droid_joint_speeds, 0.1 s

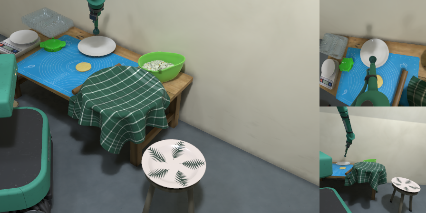R joints -40 37 24 75 34 37 110, 524 536 458, 0 48 -88, 90 -37 -21, 40. Torso joints 207. Camera 444 -1212 1457, 18 74 -65, 98 -19 5

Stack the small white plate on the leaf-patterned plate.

[-0.25, 0.70, -0.46, -0.49, -1.24, 0.29, 1.05, 0.00, 0.000]
